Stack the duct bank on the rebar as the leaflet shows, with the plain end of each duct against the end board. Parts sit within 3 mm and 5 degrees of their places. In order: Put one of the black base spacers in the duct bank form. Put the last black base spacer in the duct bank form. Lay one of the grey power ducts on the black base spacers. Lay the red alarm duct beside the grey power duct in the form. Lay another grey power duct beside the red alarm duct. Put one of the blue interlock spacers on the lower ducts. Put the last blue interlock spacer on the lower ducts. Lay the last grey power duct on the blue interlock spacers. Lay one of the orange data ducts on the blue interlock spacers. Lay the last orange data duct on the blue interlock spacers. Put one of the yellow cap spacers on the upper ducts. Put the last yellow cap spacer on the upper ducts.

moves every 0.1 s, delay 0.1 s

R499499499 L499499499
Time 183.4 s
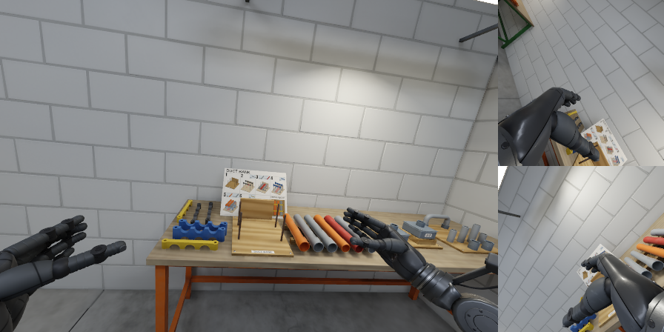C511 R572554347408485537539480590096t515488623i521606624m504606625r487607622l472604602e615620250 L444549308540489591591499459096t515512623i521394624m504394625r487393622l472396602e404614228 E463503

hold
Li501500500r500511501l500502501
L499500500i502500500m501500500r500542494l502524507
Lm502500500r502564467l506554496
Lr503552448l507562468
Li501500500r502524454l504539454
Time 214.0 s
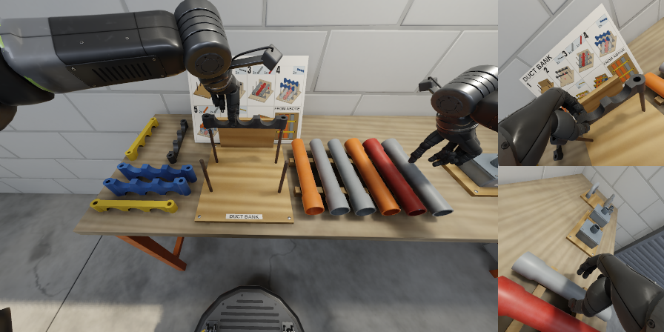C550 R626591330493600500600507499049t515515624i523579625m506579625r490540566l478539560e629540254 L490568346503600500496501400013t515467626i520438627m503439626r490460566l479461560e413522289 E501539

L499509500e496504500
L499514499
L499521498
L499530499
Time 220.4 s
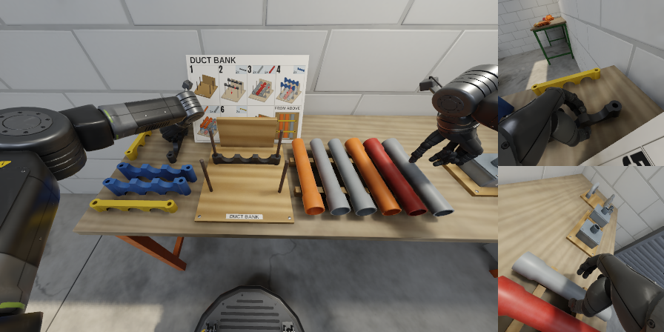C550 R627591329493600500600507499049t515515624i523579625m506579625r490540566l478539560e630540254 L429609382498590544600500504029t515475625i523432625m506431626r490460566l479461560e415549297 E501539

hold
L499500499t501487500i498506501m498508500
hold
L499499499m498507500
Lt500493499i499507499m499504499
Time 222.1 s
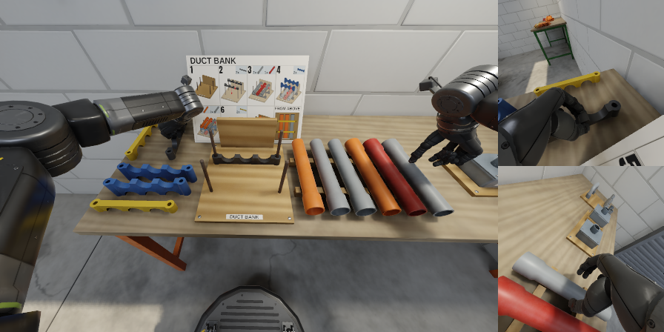C550 R627591329493600500600507499049t515515624i523579625m506579625r490540566l478539560e630540254 L429601382499590544600500504013t514467626i520439627m505439625r490460566l479461560e414544296 E501539

L499440499
L499441499
L499440498e505474495
L502440497500501500500e507472494
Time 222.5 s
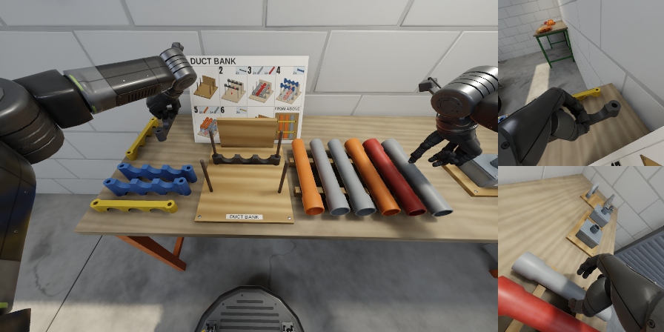C550 R627591330493600500600507499049t515515624i523579625m506579625r490540566l478539560e630540254 L429581382499590544600500504013t514467626i520439627m505439625r490460566l479461560e414536295 E501539

L509443490500506500500e501473492
L516449483500512500500e494474488
L522461476500516500500
L527474472500519500500
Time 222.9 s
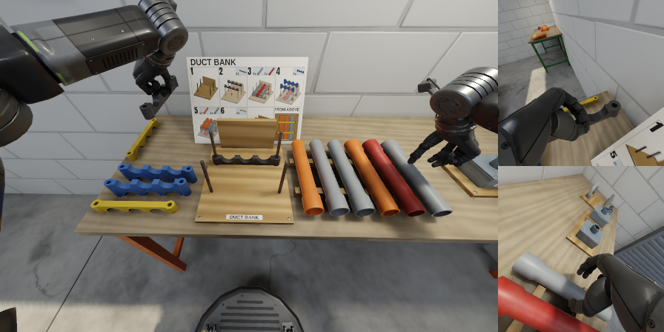C550 R627591330493600500600507499049t515515624i523579625m506579625r490540566l478539560e630540254 L434559378503590544600500493013t514467626i520439627m505439625r490460566l479461560e414525291 E501539

L531482469500520500500
L533488467500521500500
L534492466500521500500
L534492467500521499500e489494490
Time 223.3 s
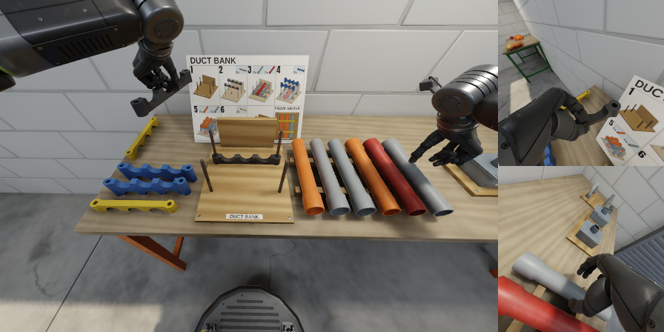C550 R627591330493600500600507499049t515515624i523579625m506579625r490540566l478539560e630540254 L448553366515590542594500466013t514467626i520439627m505439625r490460566l479461560e407520285 E501539

L534492467499520499500e491493490
L534491467499521500500e493494492
L534492467500521500500e495496494
L534491467500521500500e496496495
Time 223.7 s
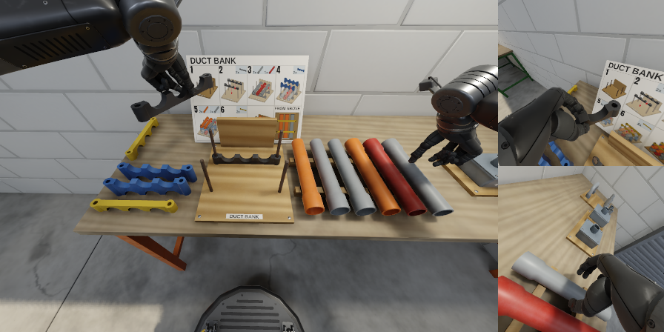C550 R627591330493600500600507499049t515515624i523579625m506579625r490540566l478539560e630540254 L462550353526590536581500441013t514467626i520439627m505439625r490460566l479461560e403518281 E501539

L534492467499520499500e498496496
L534491468499520499500
L534492468500520500500
L535492467500521500500
